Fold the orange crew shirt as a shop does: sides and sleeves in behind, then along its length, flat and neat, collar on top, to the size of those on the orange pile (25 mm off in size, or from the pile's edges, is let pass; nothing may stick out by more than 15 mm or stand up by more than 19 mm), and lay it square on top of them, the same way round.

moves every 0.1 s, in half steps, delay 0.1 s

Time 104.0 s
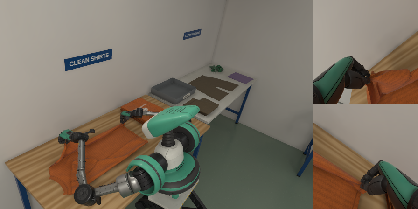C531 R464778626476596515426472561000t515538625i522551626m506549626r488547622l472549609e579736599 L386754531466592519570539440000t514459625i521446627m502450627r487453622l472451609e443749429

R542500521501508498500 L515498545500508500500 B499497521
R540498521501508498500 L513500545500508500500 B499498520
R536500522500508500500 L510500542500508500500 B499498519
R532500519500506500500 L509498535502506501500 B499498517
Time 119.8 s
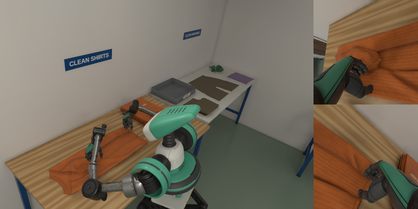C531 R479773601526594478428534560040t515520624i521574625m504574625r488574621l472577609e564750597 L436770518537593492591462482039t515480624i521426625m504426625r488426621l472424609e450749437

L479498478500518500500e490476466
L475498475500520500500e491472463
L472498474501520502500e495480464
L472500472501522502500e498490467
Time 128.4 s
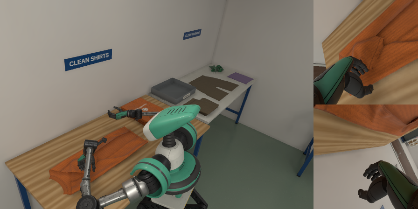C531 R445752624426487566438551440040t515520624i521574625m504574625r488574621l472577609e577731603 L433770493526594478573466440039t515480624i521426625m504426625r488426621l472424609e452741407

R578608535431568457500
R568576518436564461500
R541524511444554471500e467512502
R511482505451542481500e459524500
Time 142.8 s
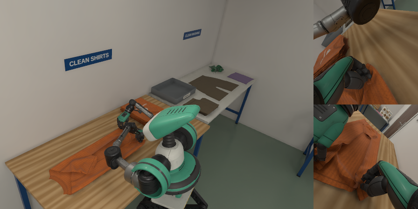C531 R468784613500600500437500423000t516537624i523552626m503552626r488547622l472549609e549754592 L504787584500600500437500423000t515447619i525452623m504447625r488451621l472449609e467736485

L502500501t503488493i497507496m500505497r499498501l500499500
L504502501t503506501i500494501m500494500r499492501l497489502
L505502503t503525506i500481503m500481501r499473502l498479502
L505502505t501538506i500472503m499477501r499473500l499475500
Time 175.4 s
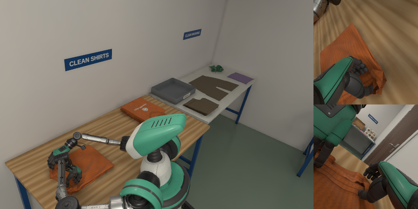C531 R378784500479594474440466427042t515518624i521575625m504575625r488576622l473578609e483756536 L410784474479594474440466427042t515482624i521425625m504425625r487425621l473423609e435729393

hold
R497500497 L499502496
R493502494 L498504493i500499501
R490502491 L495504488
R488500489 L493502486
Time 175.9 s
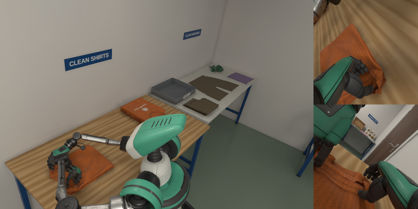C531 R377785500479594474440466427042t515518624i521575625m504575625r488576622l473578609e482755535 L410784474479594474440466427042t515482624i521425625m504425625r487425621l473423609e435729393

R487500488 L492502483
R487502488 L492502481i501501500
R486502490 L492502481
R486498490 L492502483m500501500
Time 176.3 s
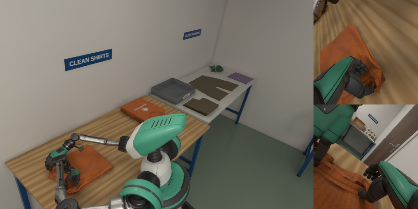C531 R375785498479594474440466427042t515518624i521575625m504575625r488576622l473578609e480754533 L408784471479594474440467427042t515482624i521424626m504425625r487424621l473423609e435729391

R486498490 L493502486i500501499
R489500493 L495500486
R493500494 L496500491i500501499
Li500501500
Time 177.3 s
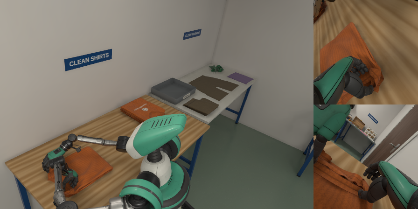C531 R372785496479594474440466427042t515518624i521575625m504575625r488576622l473578609e477751530 L407784467479594474440467427042t515482624i521425625m505425626r487425621l473423609e436729388

R493496496 L498498491
R491498494 L497498489
R488498491 L495500486m499500499
R486498490 L494500484i500500501
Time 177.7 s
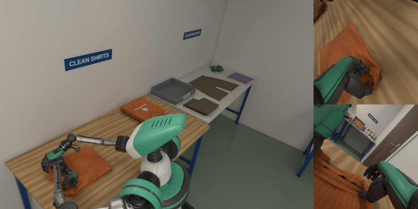C531 R370785495479594474440466427042t515518624i521575625m504575625r488576622l473578609e476749528 L406784466479594474440466427042t515482624i521426625m505424626r487425621l473423609e436729387

R484498490 L492500481i500499501
R483500487 L490500481
R483500487 L490500481
R485500488 L492500481
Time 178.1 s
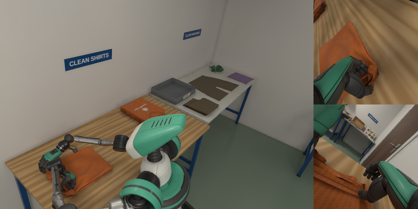C531 R367785493479594474440466427042t515518624i521575625m504575625r488576622l473578609e473745524 L405784462479594474440466427042t515482624i521424626m504425625r487425621l473423609e436729385

R490498491 L495500488i500500499
L497500495
Rt499501499 Li500501499
hold
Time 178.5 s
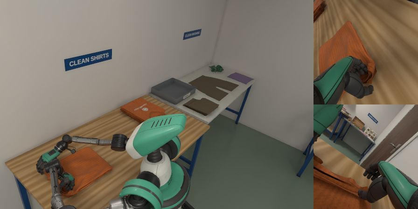C531 R365784491479594474440466427042t515518624i521575625m504575625r488576622l473578609e470740520 L404784460479594474440467427042t515482624i521425625m504425625r487425621l473423609e437729383

hold
R497500497498504501500t499500500 L499500496m501500501
R495500497495508503500 L496500491
R493500496495510505500 L495500486
R491498494494512507500 L494500484i500500501
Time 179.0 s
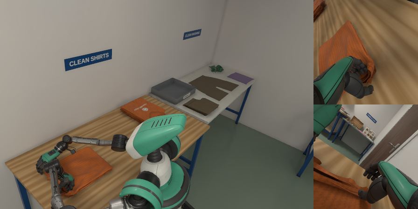C531 R365784491477594473439465429042t515518624i521575625m504575625r488576622l473578609e471742521 L403784460479594474440466427042t515482624i521425625m504425626r487425621l473423609e437729383

R488498491494514507500e514528516 L493500480e501492488
R488500491494516507500e515526514 L493500480m499500499
R488498491492514508500 L492498481
R491498494492514508500 L494498482
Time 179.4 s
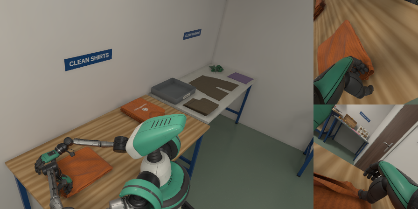C531 R362784489471591472434459437042t515518624i521575625m504575625r488576622l473578609e473747523 L402784456479594474440466427042t515482624i521425626m504425626r487425621l473423609e437728380

R493498494494512507500 L494500484
R495500495497508505500 L495500488
R495498495t501500500
R499500498499502502500
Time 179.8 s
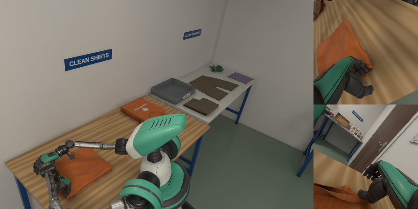C531 R360784488464589471431454444042t514519624i521575625m504575625r488576622l473578609e476751524 L400784453479594474440466427042t515482624i521425626m504425625r487425621l473423609e438728379

hold
R502500501
hold
hold
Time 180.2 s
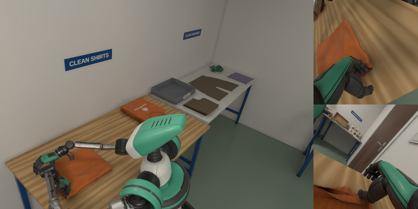C531 R360784487463588471431453445042t515518624i521575625m504575625r488576622l473578609e476752524 L400784453479594474440466427042t515482624i521425626m504425625r487425621l473423609e438728379

R500496500 L501496498
R499488498 L499488498
R497476495 L497476495
R497470495 L495468495
R501470498 L498464493
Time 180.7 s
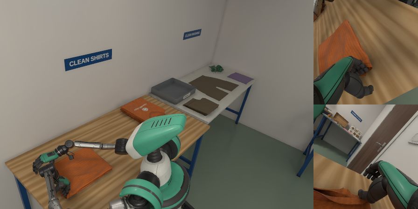C531 R360782487463588471431453445042t515518624i521575625m504575625r488576622l473578609e475751524 L400782452479594474440466427042t515482624i521425626m504425625r487425621l473423609e438728378

R505476503501500498500 L499462496500498500500
R510478509501498498500 L503460497501496498500
R517480515503496497500 L507460498503492497500
R524482519503494497500 L511462497505488495500
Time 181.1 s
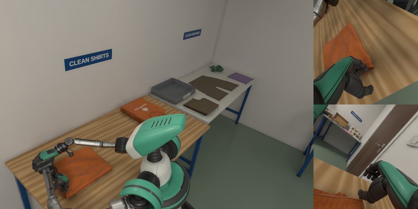C531 R360777488464589471431454444042t515518624i521575625m504575625r488576622l473578609e476750526 L400774451479594474441467426042t515482624i521425626m504425625r487425621l473423609e438725377

R529486524503494495500 L513468497505484495500
R533490525503494495500 L513474497505484495500
R531494525503494495500 L515480500505484495500
R527498524503494497500 L514486502505486497500
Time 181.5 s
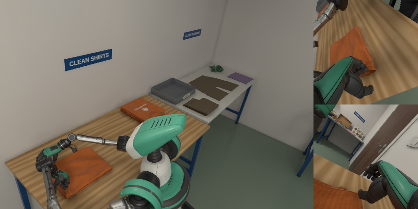C531 R366774492467590472432457441042t515518624i521575625m504575625r488576622l473578609e478751532 L402768451484596476448471420042t515482624i521425626m504425625r487425621l473423609e439724374

R517498515 L508492500504492499500
hold
hold
hold
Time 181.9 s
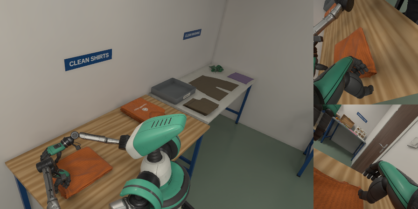C531 R370774495469591472433459438042t515518624i521575625m504575625r488576622l473578609e480753535 L404766451487597478453474416042t515482624i521425626m504425625r487425621l473423609e440724372

B499499501
L502498501 B495494506
B490487512
R504496501500500500500 B485479518
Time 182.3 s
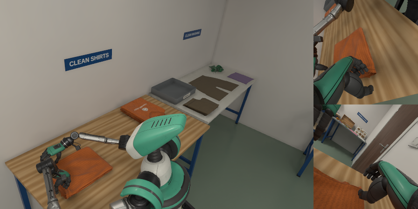C531 R370774494470591472433459437042t515518624i521575625m504575625r488576622l473578609e481753535 L405767450488597478453475415042t515482624i521425626m504425625r487425621l473423609e441724372

B480472524
B475466530
B471461535
B468456538
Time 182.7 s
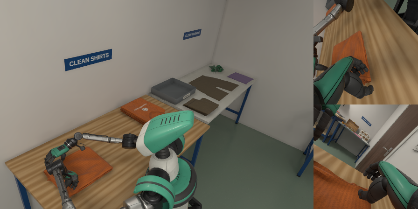C531 R379774491472591470438459433042t515518624i521575625m504575625r488576622l473578609e485752539 L417766450489597477460474412042t515482624i521425626m504425625r487425621l473423609e457724374

B466452542
B465450544
B464449545
B464449544
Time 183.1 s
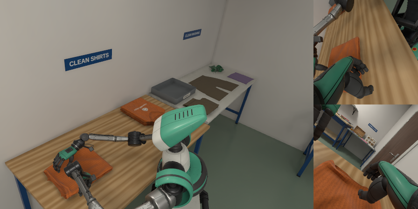C531 R394774487476591467446459426042t515518624i521575625m504575625r488576622l473578609e493752547 L437766450492597476470474408042t515482624i521425626m504425625r487425621l473423609e484724379

B465450543
B466452542
B468456539
B472461535
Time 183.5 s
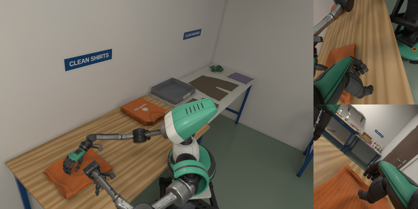C531 R409774484480591464456459420042t515518624i521575625m504575625r488576622l473578609e501752556 L456766453495597475482474405042t515482624i521425626m504425625r487425621l473423609e512724388

B476467529
B480473524
B484480518
B490487512
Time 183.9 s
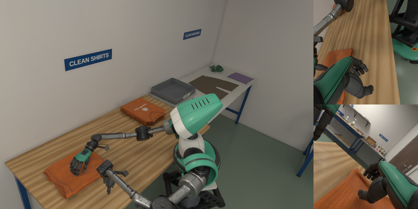C531 R420774484483591463462459417042t515518624i521575625m504575625r488576622l473578609e506752563 L469766456497597474489474404042t515482624i521425626m504425625r487425621l473423609e531724397

B495494505
hold
hold
R500500500
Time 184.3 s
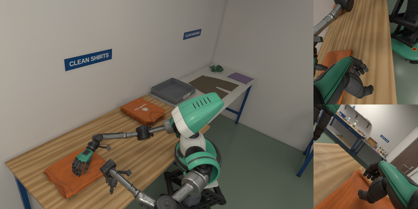C531 R422774483483591463463459416042t515518624i521575625m504575625r488576622l473578609e507752565 L471766457497597474490474404042t515482624i521425626m504425625r487425621l473423609e536724399

hold
hold
hold
hold
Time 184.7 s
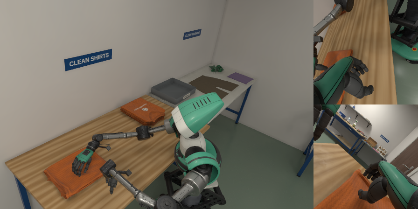C531 R422774484483591463463459416042t515518624i521575625m504575625r488576622l473578609e507752565 L471766457497597474490474404042t515482624i521425626m504425625r487425621l473423609e535724399

R495496511t500496500i500503500m500504500r500504500l500504500 L497496505502490501500t500502500i500497499m500497500r500497500l500497500
R492490525502500499500i500504500 L495492511504480499500t500504500i500496499m500496500r500496500l500496500
R489488534502502499500 L494488515506474500500i500496500
R489488534502502499500 L494490515506474500500l500498500
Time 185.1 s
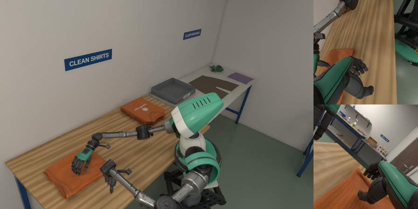C531 R420773487484592464463460416048t515515624i521578625m504578625r488579622l473581610e506752565 L470765458500597476499476403047t515484624i521422625m504422625r487421621l473419609e535724399

R491490535502502499500 L492490514506474500500
R490490539 L492492514506474500500
R489490543504502499500 L492490514508472502500
R488490545 L494490517508472502500
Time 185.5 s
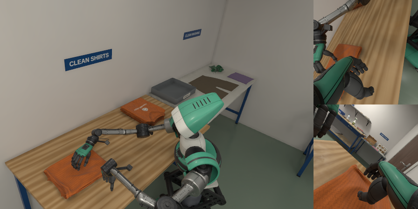C531 R418771494484592465461462416049t515515624i521579625m504579625r488580622l473581610e506750568 L469763461504598481517480403050t515486624i521420626m504421625r487421621l473418609e536724399

R487490548505502497500 L494490517506472502500
R488492553505502497500 L493494519506472502500
R488492555505502497500 L493494521505470503500
R489496557505502497500 L493494521507468504500e505494495
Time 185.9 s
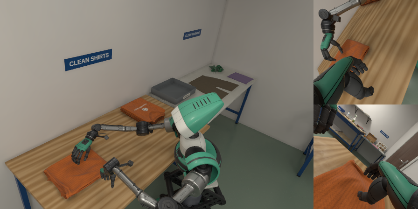C531 R415769504485594469460465415049t515515624i521579625m504579625r488580622l473581610e505748572 L467762465506599486536485408050t515486624i521420626m504421625r487421621l473418609e537724398

R491496560505502497500 L492496523507468504500e505492495
R493496560507502498500 L492498523507468504500
R495498561507504498500 L493500525505468503500
R497500559507504498500 L493498527505468503500
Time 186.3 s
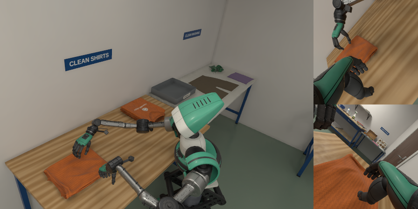C531 R413769517486595473458469415049t515515624i521579625m504579625r488580622l473581610e505746576 L466761470506600492556490418050t515486624i521420626m504421625r487421621l473418609e538723397

R497504559505502497500 L494500530505466505500
R499506560505502495500 L494500530505466505500
R499506558505502497500 L494502531505466505500
R500508554507502498500 L493502533505466505500
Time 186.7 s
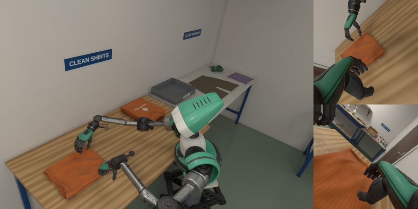C531 R413770529488596477455474415049t515515624i521579625m504579625r488580622l473581610e506745581 L464761476504600497574495433050t515486624i521420626m504421625r487421621l473418609e537723398

R501512550507502498500 L495504536504466507500
R503510546505502497500 L493504533504464507500
R503510544505502497500 L495504534503464505500e478492521
R504510540505502497500 L495504536503466505500
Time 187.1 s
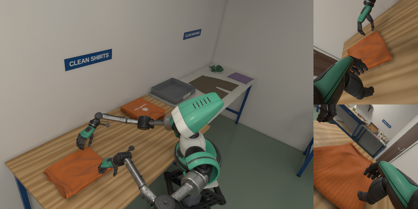C531 R413772539489597480454477414049t515515624i521579625m504579625r488580622l473581610e507744585 L462762483499600501589501454050t515486624i521420626m504421625r487421621l473418609e534723400

R505512536505502497500e505496520 L493504535500466506500
R506510534505502497500 L493506535500466506500
R506510533 L495504534500468506500
R505510528502500499500 L494506531501468504500
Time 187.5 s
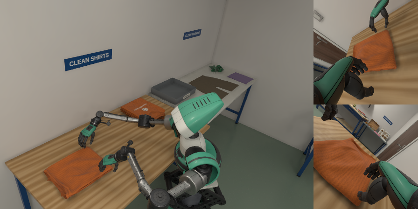C531 R414774547491598484452481414049t515515624i521579625m504579625r488580622l473581610e508744588 L461763490495600501597505476050t515486624i521420626m504421625r487421621l473418609e529722406

R504506517502500499500 L492506531501468504500
L492508531500470506500
L494510530498472506500
L495512528498472506500
